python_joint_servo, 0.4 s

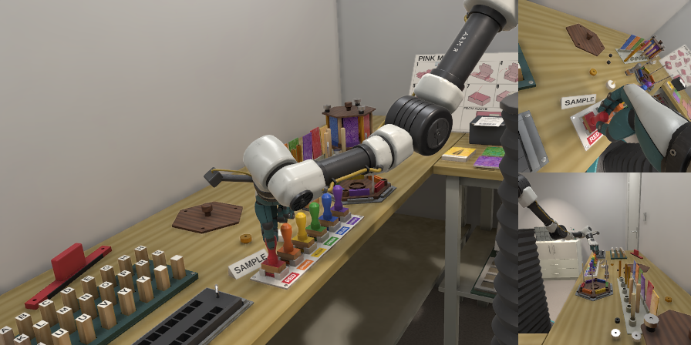R joints 32 13 56 -20 -108 120, 442 -442 83, 1 0 -100, -67 -74 0, 14, tips 14 31 123, 23 60 125, 6 61 125, -10 43 56, -22 42 51. Torso joints 451. Base. Camera 1051 298 546, -60 -74 -32, -75 65 -10
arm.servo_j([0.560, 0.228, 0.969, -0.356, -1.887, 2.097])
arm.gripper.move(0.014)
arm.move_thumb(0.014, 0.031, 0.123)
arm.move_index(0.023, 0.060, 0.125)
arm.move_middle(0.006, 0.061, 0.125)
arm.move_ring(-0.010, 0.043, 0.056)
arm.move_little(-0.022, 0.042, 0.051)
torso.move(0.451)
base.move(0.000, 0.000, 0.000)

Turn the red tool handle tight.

arm.servo_j([0.877, 0.267, 0.422, -0.120, -1.899, 2.647])
arm.gripper.move(0.000)
arm.move_thumb(0.018, 0.053, 0.116)
arm.move_index(0.022, 0.049, 0.121)
arm.move_middle(0.005, 0.049, 0.120)
arm.move_little(-0.021, 0.042, 0.051)
